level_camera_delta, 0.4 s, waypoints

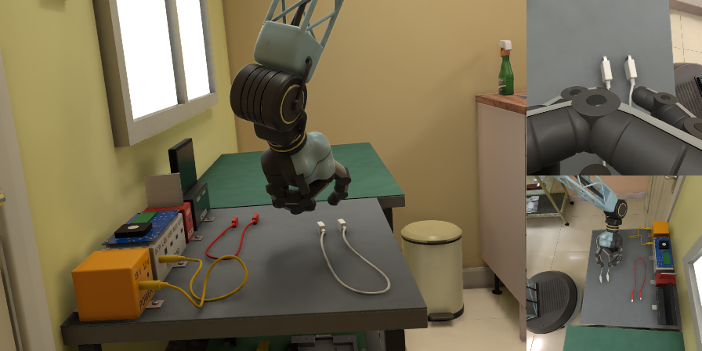R 71 249 964, 24 73 64, 97 -24 -10, 19, tips 0 -14 168, 30 -49 55, 0 29 178, -30 -50 53. Camera 1126, -2 20 98, 100 10 0

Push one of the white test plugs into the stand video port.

R500507506500499500499t500501498i500540472m500500500r500542471
